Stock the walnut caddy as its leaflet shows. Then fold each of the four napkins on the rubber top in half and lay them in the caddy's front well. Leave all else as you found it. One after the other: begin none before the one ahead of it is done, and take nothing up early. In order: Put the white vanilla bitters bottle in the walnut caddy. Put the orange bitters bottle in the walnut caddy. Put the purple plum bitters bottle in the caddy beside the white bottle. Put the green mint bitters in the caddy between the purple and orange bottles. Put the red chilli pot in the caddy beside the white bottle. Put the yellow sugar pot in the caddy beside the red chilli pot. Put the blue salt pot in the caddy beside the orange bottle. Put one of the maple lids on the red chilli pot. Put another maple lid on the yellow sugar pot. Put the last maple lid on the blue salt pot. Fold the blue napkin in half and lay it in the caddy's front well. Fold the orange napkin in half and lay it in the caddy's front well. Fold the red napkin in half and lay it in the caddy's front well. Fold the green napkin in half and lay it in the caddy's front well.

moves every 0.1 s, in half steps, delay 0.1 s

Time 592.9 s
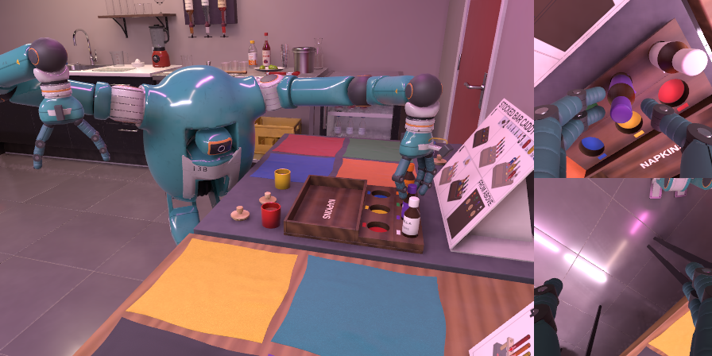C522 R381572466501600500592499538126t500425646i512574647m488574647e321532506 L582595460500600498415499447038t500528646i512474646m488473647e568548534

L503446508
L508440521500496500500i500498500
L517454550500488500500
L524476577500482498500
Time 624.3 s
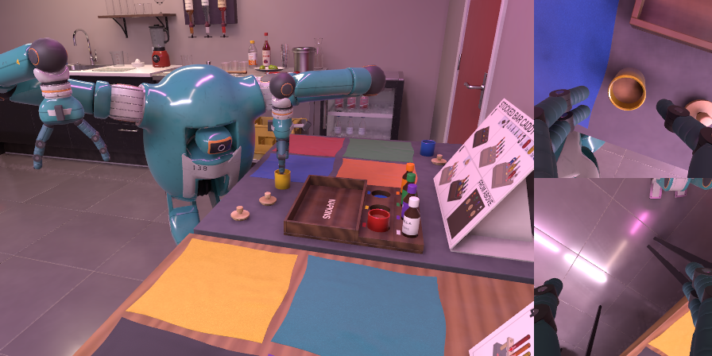C522 R381572466501600500592499538126t500425646i512574647m488574647e321532507 L507599527499599515494515401072t500545645i512456646m488456647e575543550

hold
Lt500497500i500503500m500503500
L500506498t500496500
L500512498t500497500
L500522500t500495500i500504500m500503500
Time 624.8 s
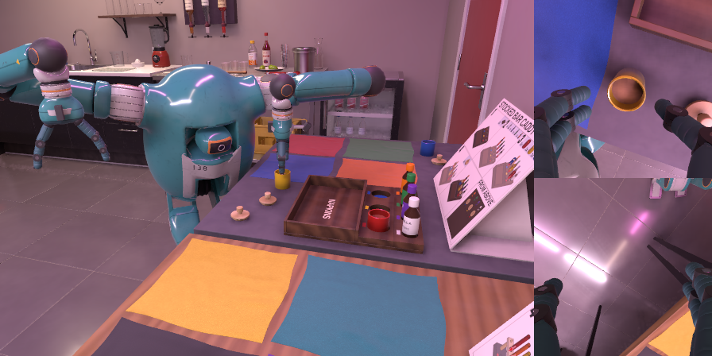C522 R381572466501600500592499538126t500425646i512574647m488574647e321532507 L507600527499599515494515401067t500542646i512458646m488458647e576544550

L500528500t500501500i500501500m500501500
L500532500t500501500
L500532500i500499500m500499500
L500526500
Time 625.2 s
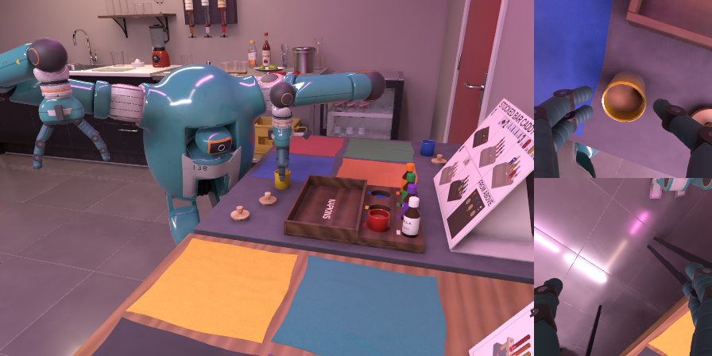C522 R381572466501600500592499538126t500425646i512574647m488574647e321532507 L507606527499599515494515401065t500542646i512460646m488460647e576547549

L500516498i500499500e502518498
L500508498e504512500
L500502500e502506500
hold
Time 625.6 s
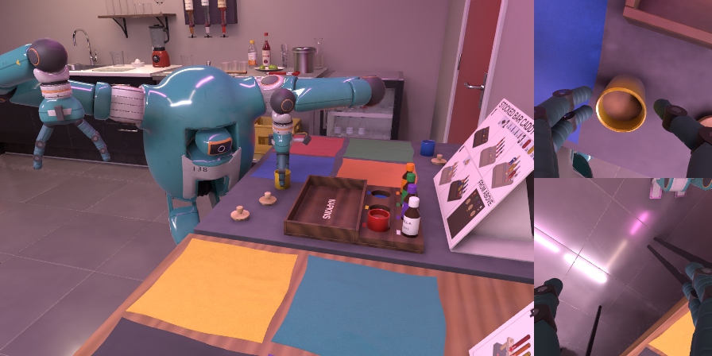C522 R381572466501600500592499538126t500425646i512574647m488574647e321533506 L507609527499599515494515401066t500542646i512460646m488459647e576551549

hold
Lt500496500i500504500m500504500
Lt500495500i500505500m500505500
Lt500495500i500505500
Lt500495500i500505500m500505500
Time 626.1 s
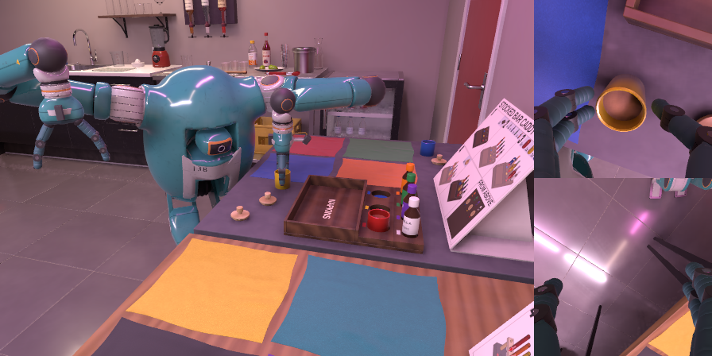C522 R381572466501600500593499538126t500425646i512574647m488574647e321533506 L507609527499599515494515401059t500539646i512463646m488462647e576551549

Lt500495500i500505500m500505500
Lt500495500i500505500m500505500
Lt500495500i500505500m500505500
Lt500495500i500505500m500505500
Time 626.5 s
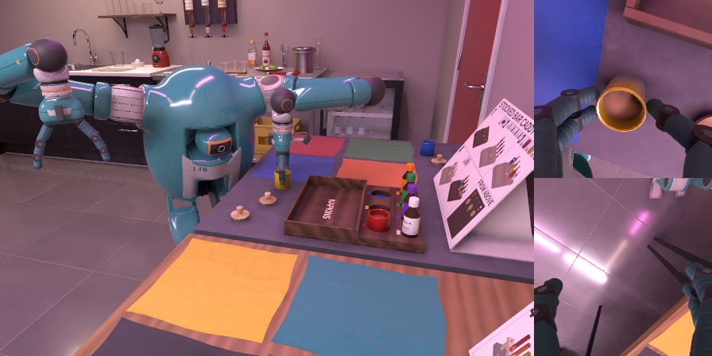C522 R381572466501600500593499538126t500425646i512574647m488574647e321533506 L507609527499599515494515401049t500533646i512468647m488467647e576551549

Lt500498500i500505500m500505500
Lt500500499i500499500m500502500
Lt500494499i500503499m500504499
Lt500489497i500507498m500507498
Lt500485496i500511497m500510497
Li500510498
Lt500486497i500510498m500510498
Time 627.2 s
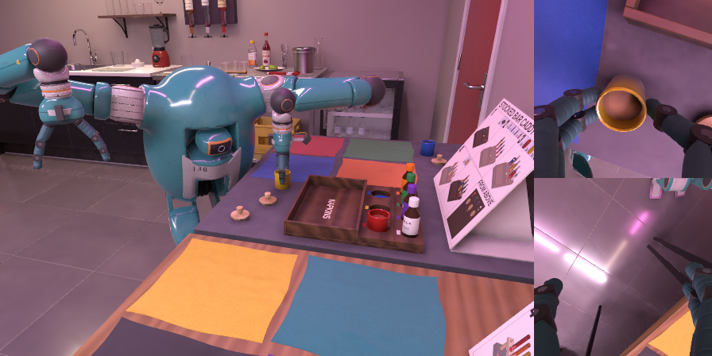C522 R381572466501600500592499538126t500425646i512574647m488574647e321533506 L507609527499599515494515401043t500531645i512470646m488471647e576551549

hold
hold
L500488500
L500474500
L500458500
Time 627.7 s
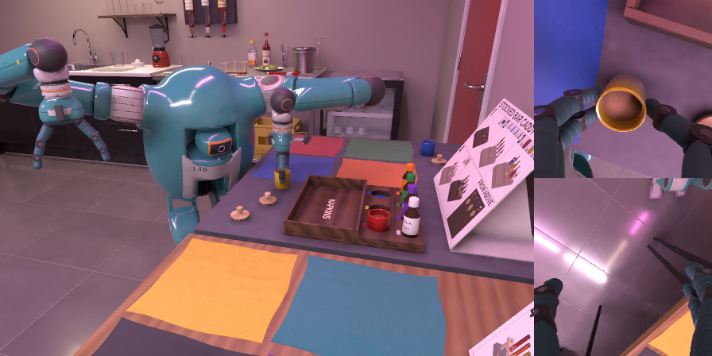C522 R381572466501600500592499538126t500425646i512574647m488574647e321533506 L507608527499599515494515401043t500530645i512470646m488471646e576550549

L500448498
L509450493
L518458484500502500500
L531476471500506500500
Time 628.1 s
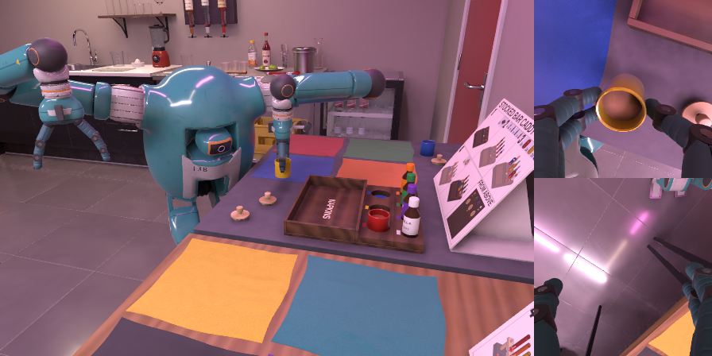C522 R381572466501600500593499538126t500425646i512574647m488574647e321533506 L508598526499599515494515401043t500530645i512470646m488471646e576545550

L543490460500508500500
L547500457502508500500
L549502455500508500500
L549502455500510500500
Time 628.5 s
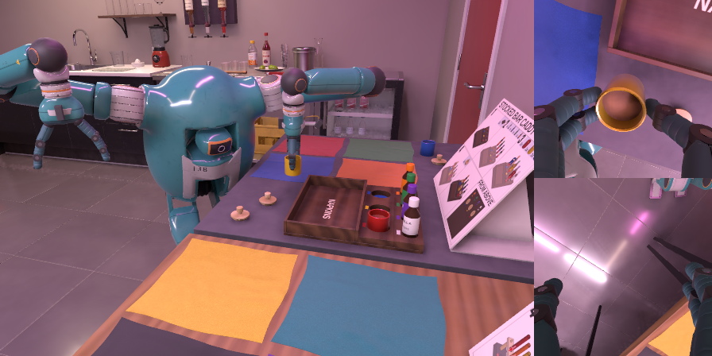C522 R381572466501600500592499538126t500425646i512574647m488574647e321533506 L516595518499599515489515402042t500530645i512470646m488471646e577545553

L549500455498510498500
L549500455500508498500e500496500
L549500455500508500500e498496498
L547500455498508500500e497504492
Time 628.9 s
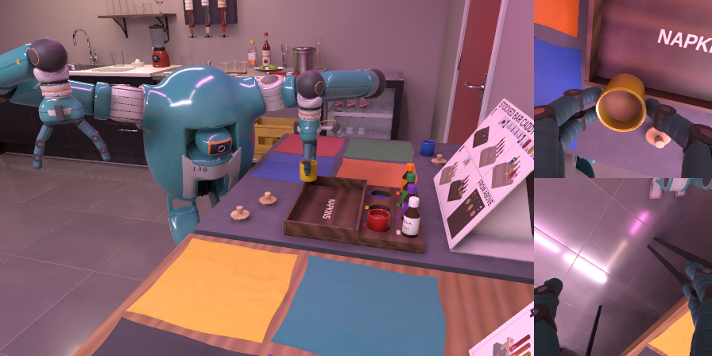C522 R381572466501600500593499538126t500425646i512574647m488574647e321532506 L526596508501599516483516403042t500530645i512470646m488471646e577546554

L547502457498508500500e497510490
L549500455500510500500e497504490
L549500455500510498500e496506485
L547502455498508498500e496506485
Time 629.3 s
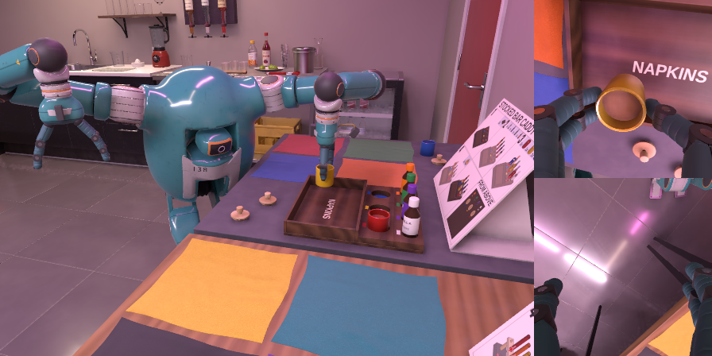C522 R381572466501600500593499538126t500425646i512574647m488574647e321533506 L537596498501599516476515404042t500530645i512470646m488471646e577547552

L547502455498508500500
L547500455498508500500
L547500455500508498500e490486481
L547500457500508498500e488486477
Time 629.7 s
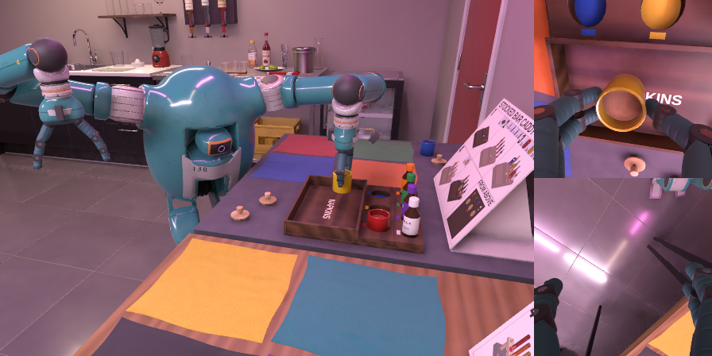C522 R381572466501600500592499538126t500425646i512574647m488574647e321533506 L547596488502599515470515406042t500530645i512470646m488471646e575548548

L543498458498508500500e490492481
L534502469500506500500e492502483
L522498478498504498500
L511500491
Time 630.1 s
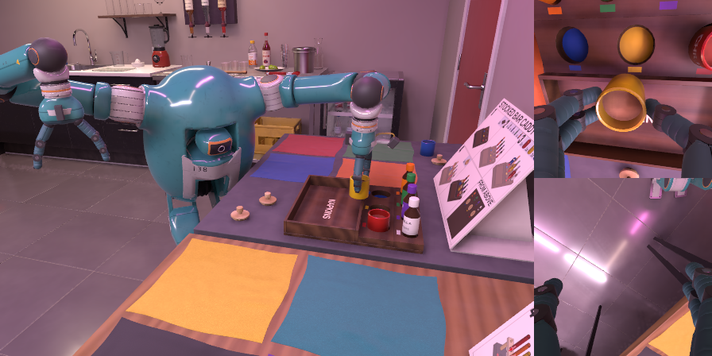C522 R381572466501600500592499538126t500425646i512574647m488574647e321533506 L556596479503599515465515408042t500530645i512470646m488471646e573546543

hold
L500500500500500500500
L500500500
hold
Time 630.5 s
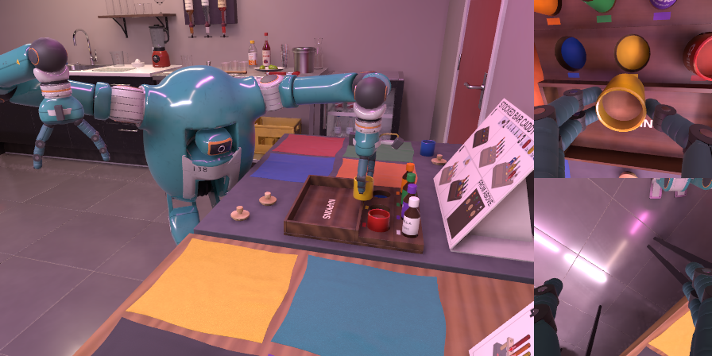C522 R381572466501600500592499538126t500425646i512574647m488574647e321533506 L558597478504599515464515408042t500530645i512470646m488471646e572546542

hold
L508500497
L517502492
L530506487
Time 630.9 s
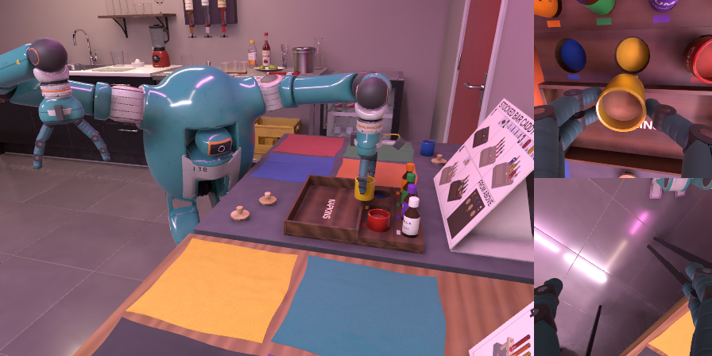C522 R381572466501600500592499538126t500425646i512574647m488574647e321533506 L559597478504599515464515408042t500530645i512470646m488471646e572547542

L538510484
L538514486
L532518487
L519520492
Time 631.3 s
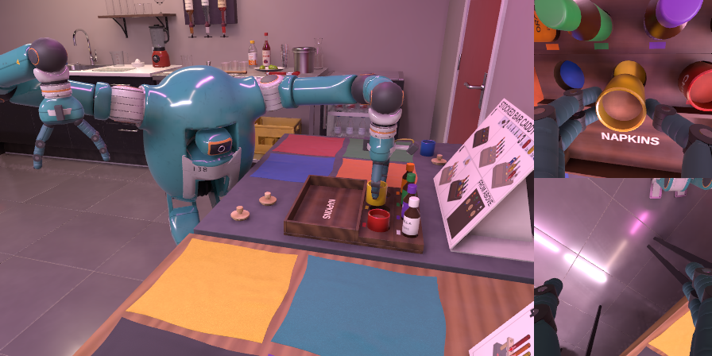C522 R381572466501600500592499538126t500425646i512574647m488574647e321533506 L566599475503599515465515408042t500530645i512470646m488471646e572548540

L506520497
L500512500
hold
hold
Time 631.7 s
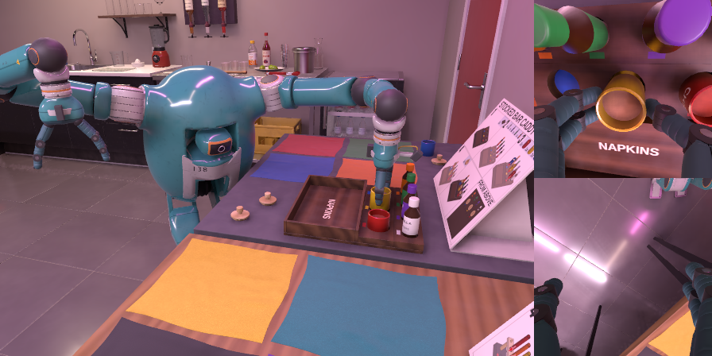C522 R381572466501600500592499538126t500425646i512574647m488574647e321533506 L568603474504599515464515408042t500530645i512470646m488471646e571549540

hold
L500502500
L502506500
L502508500
L500510500
L500510500
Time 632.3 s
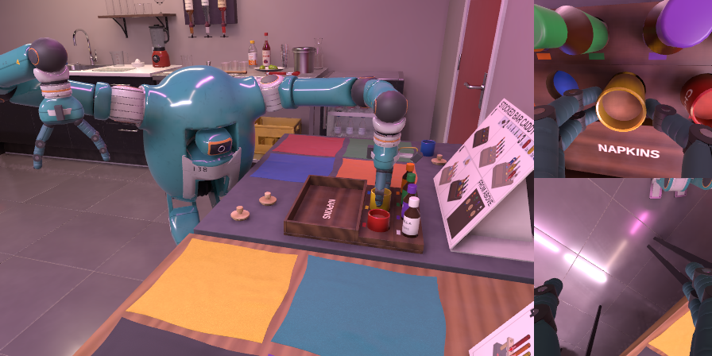C522 R381572466501600500592499538126t500425646i512574647m488574647e321533506 L568604474504599515464515408042t500530645i512470646m488471646e572550540

L500510500
L500508500
L500510500
L500510500
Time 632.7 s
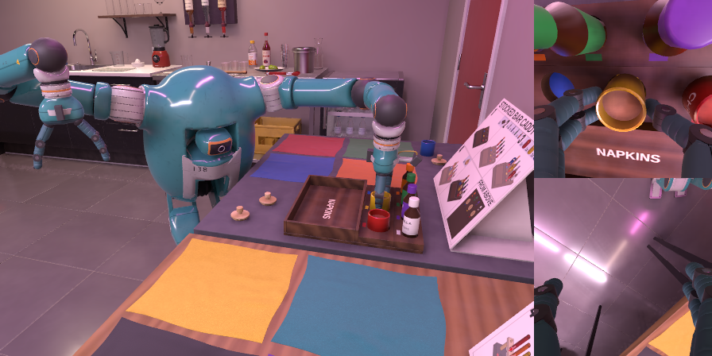C522 R381572466501600500592499538126t500425646i512574647m488574647e321533506 L568606474504599515464515408042t500530645i512470646m488471646e572551540

L500510500
L500508500
L500500500
hold
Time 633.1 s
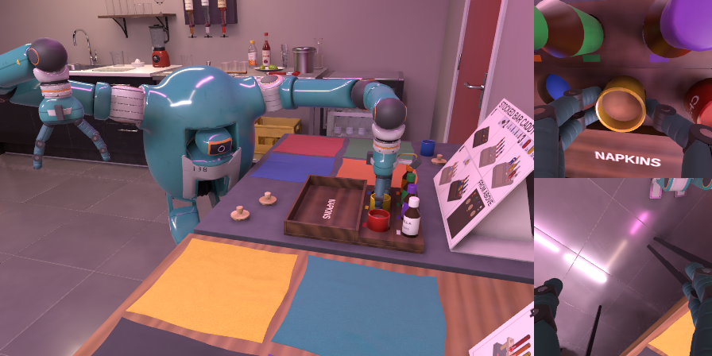C522 R381572466501600500592499538126t500425646i512574647m488574647e321533506 L568608474504599515464515408042t500530645i512470646m488471647e572552540

L500500500
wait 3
Lt500488497
Lt500494499i500505499m500505499
Lt500501500i500499500m500499500
Lt500502500i500498500m500498500
Lt500503500i500497500m500497500
Lt500503500i500496500m500496500
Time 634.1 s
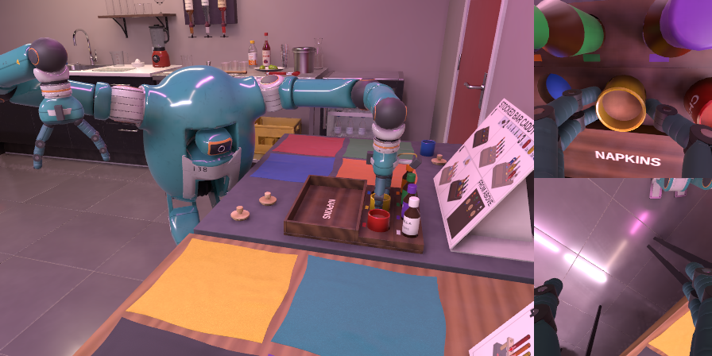C522 R381572466501600500592499538126t500425646i512574647m488574647e321533506 L568607474504599515464515408046t500532645i512469646m488469647e572552540

Lt500507500i500493500m500493500
Li500495500
Lm500496500
hold
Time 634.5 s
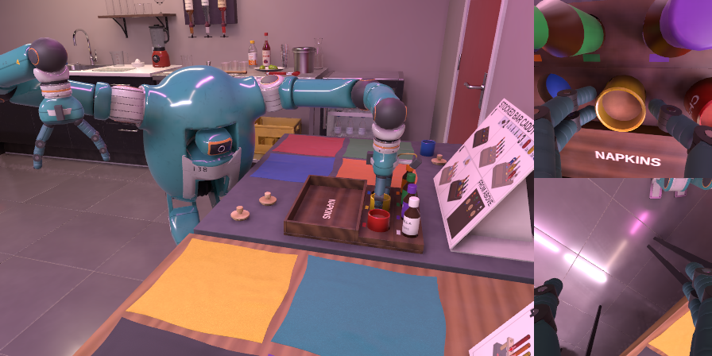C522 R381572466501600500592499538126t500425646i512574647m488574647e321533506 L568608474504599515464515408055t500536645i512464646m488465647e572552540

hold
hold
L500484500t500505500i500495500m500495500
L500466502t500506500i500493500m500494500
L501448508
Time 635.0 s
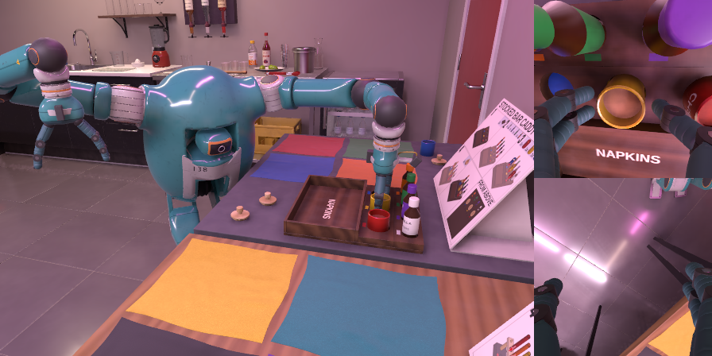C522 R381572466501600500592499538126t500425646i512574647m488574647e321533506 L568605474504599515464515408064t500541645i512461646m488460647e572551540

L506442521i500497500
L513454548498498500500
L520474575496496502500
L524488589496496502500
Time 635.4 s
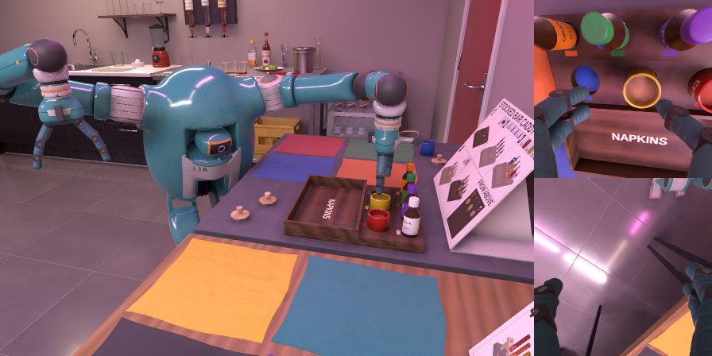C522 R381572466501600500592499538126t500425646i512574647m488574647e321533506 L570595481504599514465514407071t500545645i512456646m488457647e574546545

L526494593496494502500
L526494593496494502500
L526494593498494502500
L526494593498496502500
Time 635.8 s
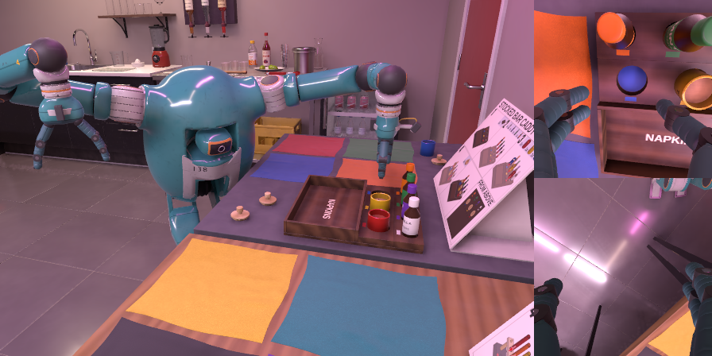C522 R381572466501600500592499538126t500425646i512574647m488574647e321533506 L576593501502599510469510405071t500545645i512456646m488457647e580543567

L526494593496496500500
L528494594496494500500
L530494592496494502500
L539496587498494502500
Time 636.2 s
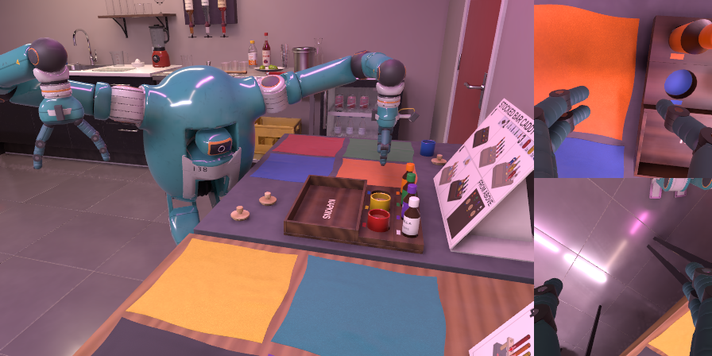C522 R381572466501600500592499538126t500425646i512574647m488574647e321533506 L582592521502600507473507404071t500545645i512456646m488457647e579536590

L549498582498494500500
L558500577498494500500
L564502573498494502500e474484550
L567502572498494502500e477490542
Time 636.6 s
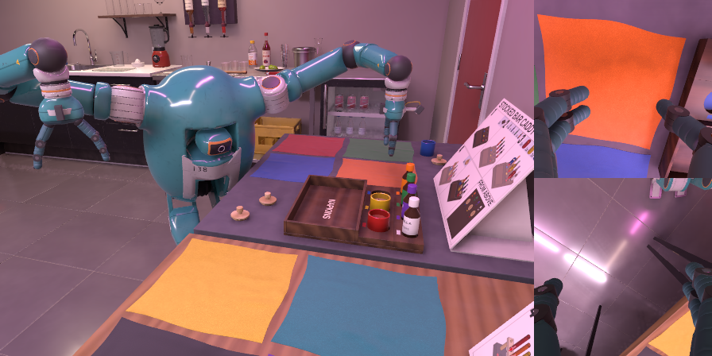C522 R381572466501600500593499538126t500425646i512574647m488574647e321533506 L593592538501600505477505403071t500545645i512456646m488457647e573529606

L565502571498494500500e480490536
L564502573500494498500
L565502571500494500500
L566504574500492500500
